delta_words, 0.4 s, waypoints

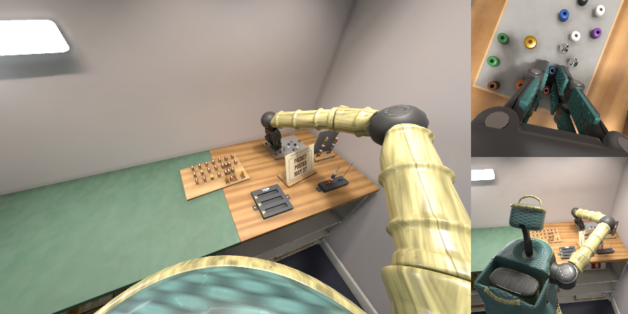R 260 628 774, 36 91 18, 44 0 -90, 14. Base. Camera 670, 0 68 73, 100 0 0

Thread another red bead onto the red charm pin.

R right 1 up 34 close 2 B500500500
